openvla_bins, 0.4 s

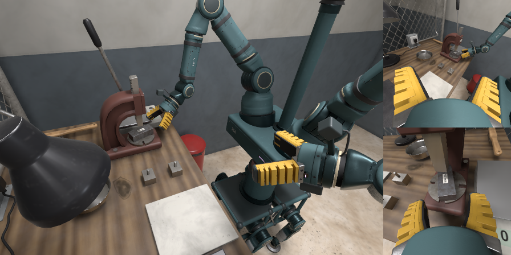R -156 -23 881, -64 76 -13, -67 -47 58, 69. L 148 52 413, -79 -15 59, 58 -46 67, 87. Camera 597, 5 -80 -60

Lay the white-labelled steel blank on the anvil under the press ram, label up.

162 89 136 128 128 128 198 128 128 128 128 128 128 254
